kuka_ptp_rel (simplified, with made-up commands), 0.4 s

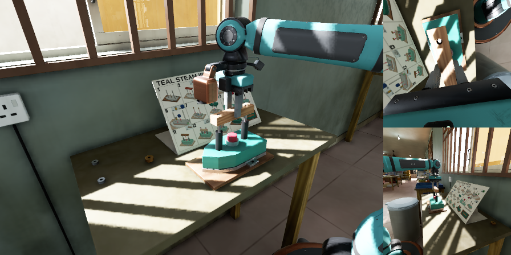R joints -32 -18 102 -1 96 -67, 407 209 191, 0 -2 -100, -99 -15 0, 31. Camera -101 584 448, 82 -37 -44, -43 -90 -5

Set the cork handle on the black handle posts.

PTP_REL {A1 0.00, A2 -0.11, A3 0.69, A4 0.00, A5 -0.59, A6 0.01}
GRIP(24.0)
